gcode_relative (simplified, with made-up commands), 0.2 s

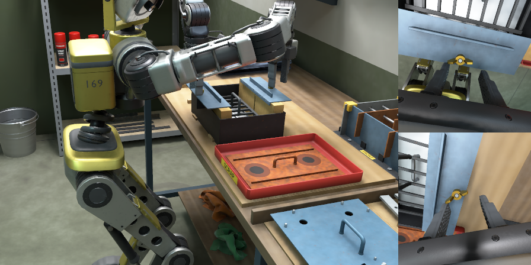R 481 -80 149, 1 0 -100, 87 48 1, 52. L 218 -84 150, 0 -1 -100, -1 -100 1, 52. Base. Camera -150 -1295 601, 27 86 -43, 96 -29 2

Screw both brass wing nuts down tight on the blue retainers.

T1 G91 G1 X-8.6 Y-2.3 Z-0.3 A0.3 B0.2 C0.3 S47.4
T2 G91 G1 X2.7 Y8.8 Z-0.3 A-0.3 B0.0 C0.3 S47.3
